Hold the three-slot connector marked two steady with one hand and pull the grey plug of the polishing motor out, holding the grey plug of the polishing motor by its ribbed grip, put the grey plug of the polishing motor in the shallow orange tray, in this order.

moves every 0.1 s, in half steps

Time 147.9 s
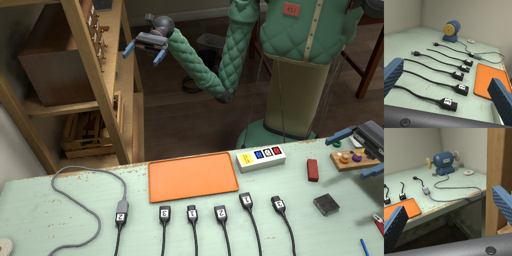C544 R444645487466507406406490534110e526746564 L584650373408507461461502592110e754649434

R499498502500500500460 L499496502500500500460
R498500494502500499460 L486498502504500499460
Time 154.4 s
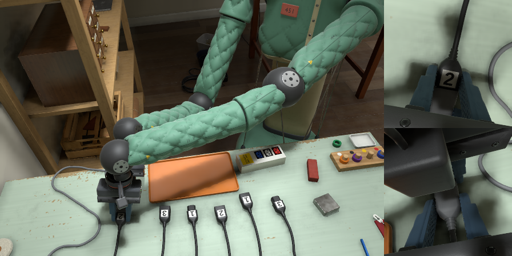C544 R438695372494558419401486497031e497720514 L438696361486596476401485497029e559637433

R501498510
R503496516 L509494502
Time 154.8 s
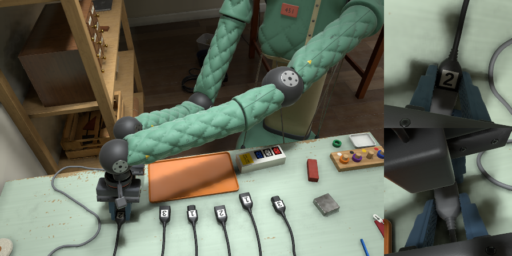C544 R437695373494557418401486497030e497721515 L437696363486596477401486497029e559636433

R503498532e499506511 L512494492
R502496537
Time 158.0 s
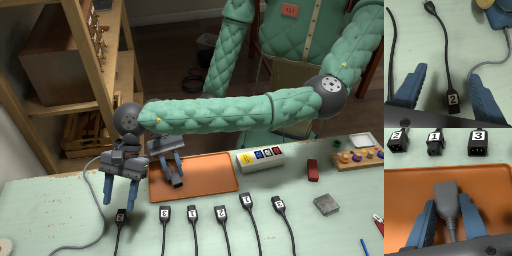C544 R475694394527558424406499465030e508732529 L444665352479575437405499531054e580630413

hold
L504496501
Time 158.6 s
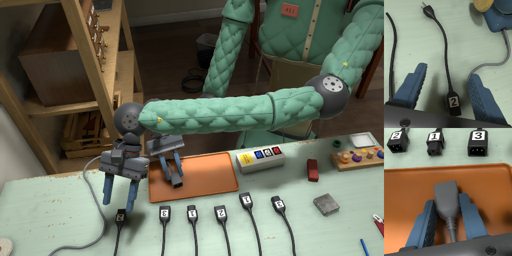C544 R475694394528558424406499465030e508732529 L444665352478574436405499532054e581630413

L507492502
hold
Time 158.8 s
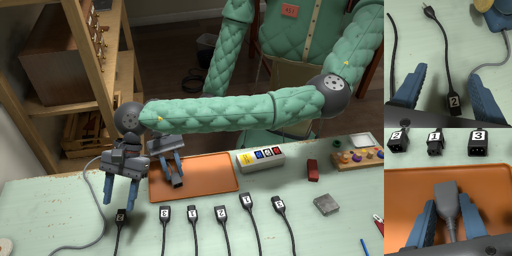C544 R475694394528558424406499465030e508732529 L445664352478574436405499532054e581629412

hold
hold
R502496501500500500500
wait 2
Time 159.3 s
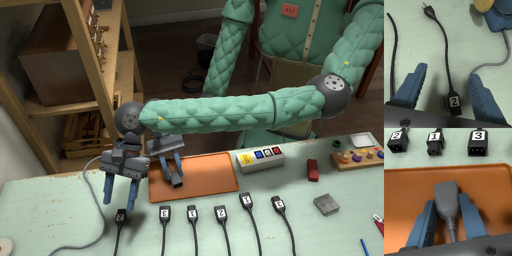C544 R475694394528558424406499465030e508732529 L445664352478574436405499532054e581629412

hold
R502496501500500500524
hold
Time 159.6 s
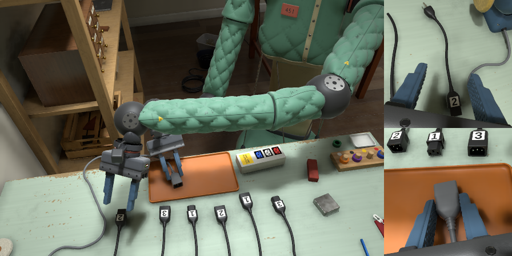C544 R475694394528559424406499465033e508732529 L445664352478574436405499532054e581629412

hold
hold
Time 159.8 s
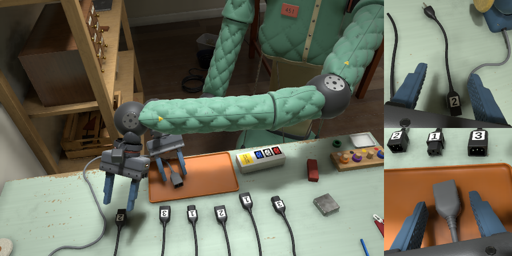C544 R475694394528558424406499465054e508732529 L445664352478574436405499532054e581629412

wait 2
R502494501
R502482501
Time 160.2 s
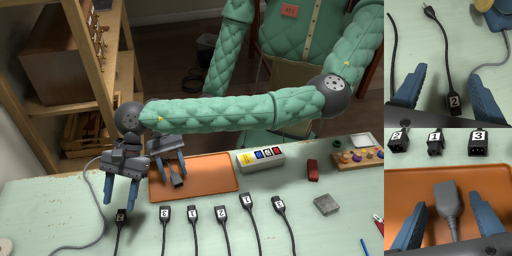C544 R475694394528559424406499465054e508732529 L445664352478574436405499532054e581629412

R502466501
R501444502e481480470
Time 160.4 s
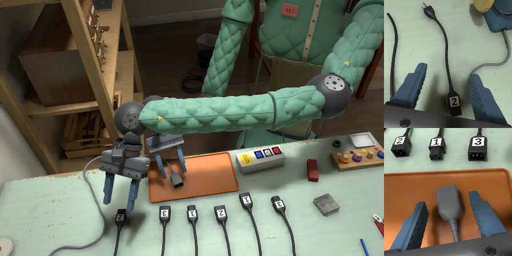C544 R475690395528559424406499465054e506732528 L445664352478574436405499532054e581629412

R499426504e479476462
R498416509e474472460
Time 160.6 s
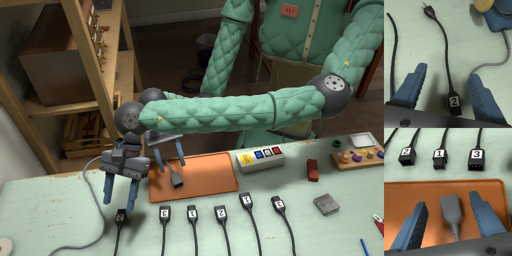C544 R475682395528558424406499465054e504729525 L445664352478574436405499532054e581629412

R499422511e473472464
R499432511e476474469
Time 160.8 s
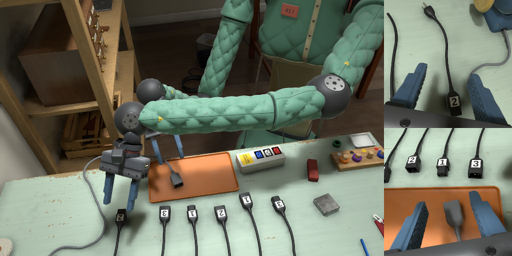C544 R475674396528559424406499465054e502727521 L445664352478574436405499532054e581629412

R500452508e483480478
R500472506e490488486
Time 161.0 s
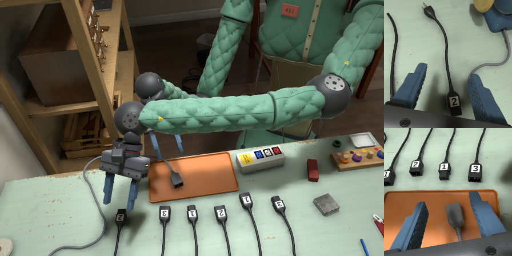C544 R474670397528559424406499465054e500725519 L445664352478574436405499532054e581629412

hold
R502496501
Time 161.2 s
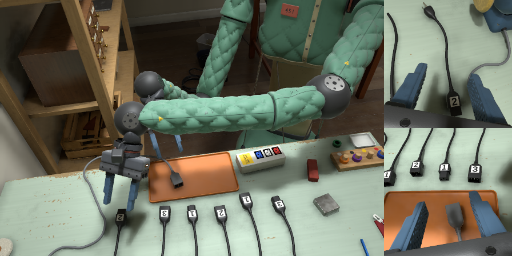C544 R474669397528559424406499465054e500725519 L445664352478574436405499532054e581629412

hold
hold
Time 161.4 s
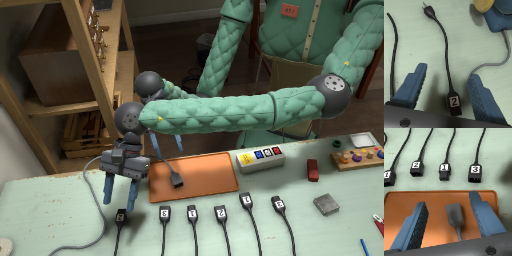C544 R474669397528559424406499465054e500725519 L445664352478574436405499532054e581629412

hold
hold
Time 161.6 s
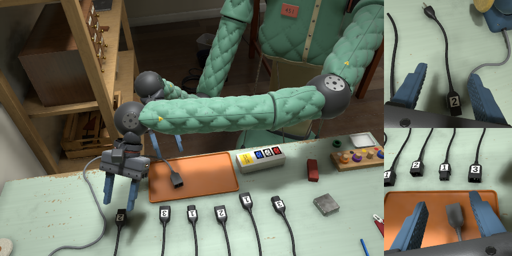C544 R474669397528558424406499465054e500725519 L445664352478574436405499532054e581629412

hold
hold
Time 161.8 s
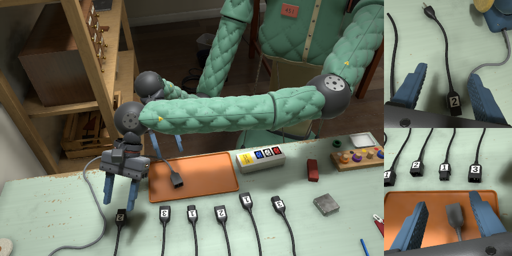C544 R474669397528558424406499465054e500725519 L445664352478574436405499532054e581629412

done
